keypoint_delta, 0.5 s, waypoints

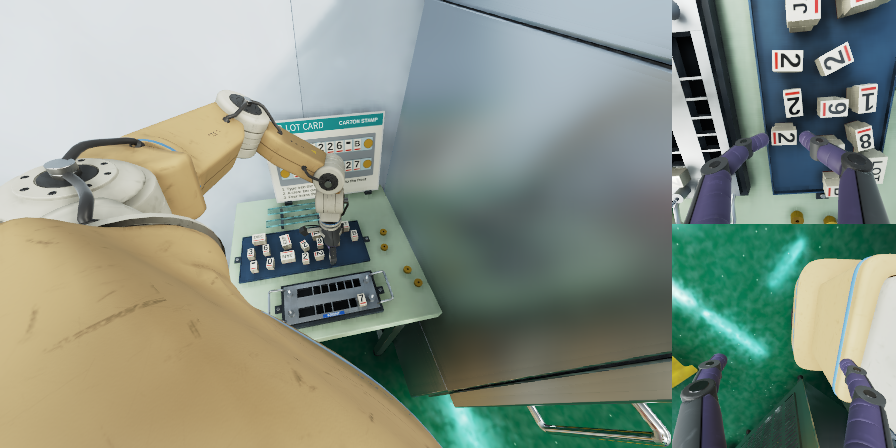R 210 928 -297, 0 100 0, -73 0 68, 126, tips 0 -74 146, 0 74 147. L -16 624 395, 0 100 0, -16 0 99, 34, tips 0 26 146, 0 -25 146. Base. Head 43 50. Camera 1524, 0 77 64, 100 0 0

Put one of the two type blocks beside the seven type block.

R500500500t500500500i500500500 L502512501503500480496500520t500495499i500506499 B500500500
